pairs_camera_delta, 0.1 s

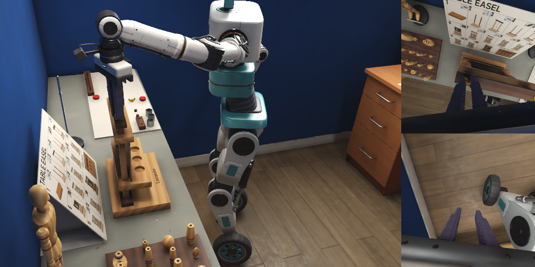R 155 21 2318, -3 84 54, -4 54 -84, 36. L -240 -59 1121, -3 84 54, -64 -43 64, 13. Base. Camera 1728, 3 -84 -54

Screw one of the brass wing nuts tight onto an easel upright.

R: position x=+0 y=+0 z=+0 | L: position x=+0 y=-1 z=-1 rotation rx=-0.2 ry=+0.0 rz=-0.1 grip=+30 | base forward=+0 left=+0 turn_left=+0.0
